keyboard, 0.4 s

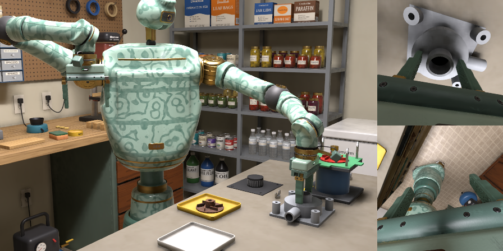R -314 161 1288, 0 100 0, -98 0 -22, 110. L 347 436 1215, -1 100 1, -57 0 -82, 68. Base. Camera 493, 0 18 98, 100 0 0

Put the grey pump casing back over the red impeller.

L> w1 x33
